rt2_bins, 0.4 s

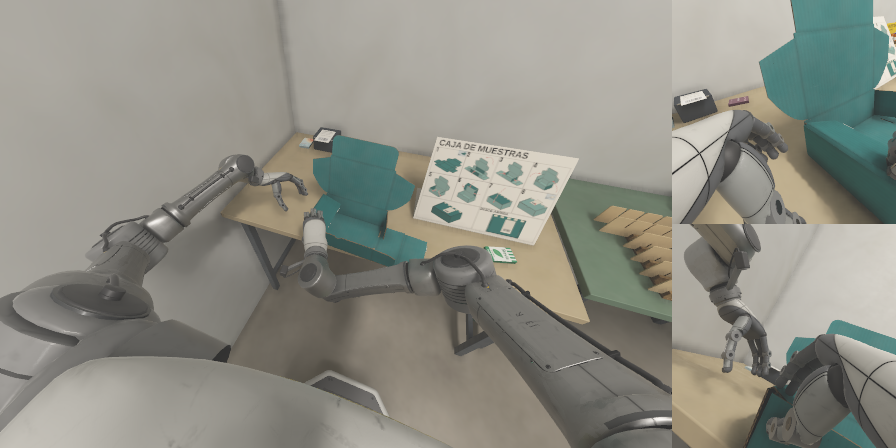R 558 277 856, 64 38 -67, 66 18 73, 36, tips 14 25 134, 25 77 135, 6 77 135, -11 77 131. L 657 379 857, -7 -49 -87, -93 34 -11, 79, tips 11 -3 134, 25 -98 136, 6 -98 135, -11 -99 131. Base. Camera 128 29 1438, 61 22 -76, 33 -94 0

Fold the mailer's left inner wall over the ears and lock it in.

0 128 128 128 128 128 128 203 128 128 128 128 128 128 128 128 129 128 128 128 141 117 116 102 159 164 61 128 128 128 128 128 128 128 128 128 128 128 128 128 128 128
